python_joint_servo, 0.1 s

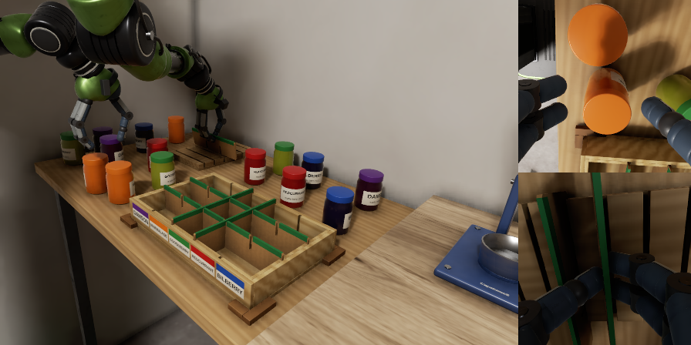R joints -37 31 54 -34 -50 -129, 622 119 75, 10 0 -99, -99 -1 -10, 0, tips 0 -7 144, 12 8 146, -12 8 146. L joints -51 -28 132 -31 -78 -129, 279 71 141, 0 0 -100, 100 1 0, 56, tips 0 37 145, 12 -36 146, -12 -36 147. Torso joints 785. Base. Camera -22 -689 380, 67 63 -38, 70 -71 5
right.servo_j([-0.646, 0.534, 0.934, -0.592, -0.868, -2.251])
right.gripper.move(0.000)
right.move_thumb(0.000, -0.007, 0.144)
right.move_index(0.012, 0.008, 0.146)
right.move_middle(-0.012, 0.008, 0.146)
left.servo_j([-0.882, -0.492, 2.304, -0.543, -1.362, -2.259])
left.gripper.move(0.056)
left.move_thumb(0.000, 0.037, 0.145)
left.move_index(0.012, -0.036, 0.146)
left.move_middle(-0.012, -0.036, 0.147)
torso.move(0.785)
base.move(0.000, 0.000, 0.000)

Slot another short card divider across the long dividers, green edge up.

right.servo_j([-0.634, 0.452, 1.171, -0.556, -1.031, -2.307])
right.move_thumb(0.000, 0.018, 0.129)
right.move_index(0.012, -0.013, 0.136)
right.move_middle(-0.012, -0.014, 0.135)
left.servo_j([-0.884, -0.492, 2.304, -0.544, -1.363, -2.258])
left.gripper.move(0.057)
left.move_index(0.012, -0.037, 0.146)
left.move_middle(-0.012, -0.037, 0.147)
